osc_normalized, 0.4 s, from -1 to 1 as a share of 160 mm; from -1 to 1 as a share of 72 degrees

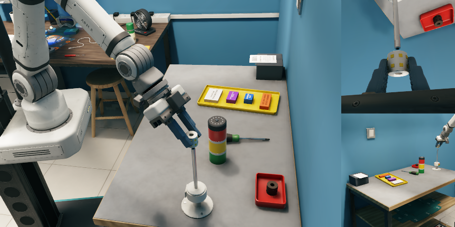R 551 -368 247, 52 -39 -76, 59 81 -1, 29. Camera 527 -986 748, -3 82 -57, 100 -3 -9

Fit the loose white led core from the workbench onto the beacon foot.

[0.002, 0.005, -0.042, 0.000, 0.000, 0.000, 0.55]
